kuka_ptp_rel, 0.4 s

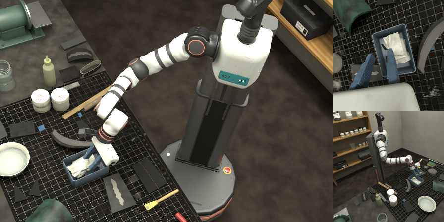R joints 18 49 80 -153 74 38, 499 -454 108, 40 -40 -82, -70 -71 0, 39. Torso joints 908. Camera 1279 -134 1588, -59 -5 -80, -25 96 12

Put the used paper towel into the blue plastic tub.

PTP_REL {A1 -4.88, A2 10.64, A3 18.29, A4 5.02, A5 8.47, A6 11.85}
GRIP(69.7)
